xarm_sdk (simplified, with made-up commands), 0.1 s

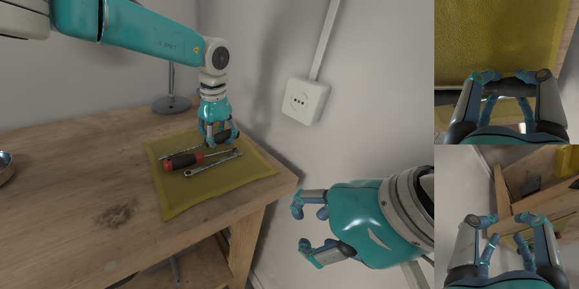R 322 -100 70, 35 22 -91, 48 79 38, 39, tips 0 -26 123, 26 0 123, 0 26 123, -26 0 123. L 570 85 36, 6 -6 -100, 98 -17 7, 38, tips 0 28 122, 21 0 122, 0 -23 122, -28 0 122. Base. Camera 163 15 318, 80 14 -59, 17 -99 0
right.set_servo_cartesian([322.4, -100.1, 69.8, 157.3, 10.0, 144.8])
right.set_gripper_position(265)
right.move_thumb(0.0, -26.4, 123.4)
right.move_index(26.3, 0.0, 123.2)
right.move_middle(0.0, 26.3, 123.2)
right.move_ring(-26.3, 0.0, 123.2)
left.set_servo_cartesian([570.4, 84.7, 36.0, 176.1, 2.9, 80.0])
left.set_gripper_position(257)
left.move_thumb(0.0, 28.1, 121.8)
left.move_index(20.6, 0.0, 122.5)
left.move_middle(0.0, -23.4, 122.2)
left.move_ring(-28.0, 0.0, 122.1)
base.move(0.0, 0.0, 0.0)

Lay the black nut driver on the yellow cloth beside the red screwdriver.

right.set_servo_cartesian([322.2, -100.0, 69.9, 157.3, 10.0, 144.8])
right.set_gripper_position(267)
right.move_thumb(0.0, -26.5, 123.4)
right.move_index(26.6, 0.0, 123.3)
right.move_middle(0.0, 26.7, 123.3)
right.move_ring(-26.7, 0.0, 123.3)
left.set_servo_cartesian([570.2, 84.5, 25.5, 176.2, 2.8, 80.0])
left.set_gripper_position(158)
left.move_thumb(0.0, 14.9, 116.8)
left.move_index(0.6, -1.0, 113.2)
left.move_middle(2.0, -3.4, 112.2)
left.move_ring(-7.0, -1.0, 113.1)
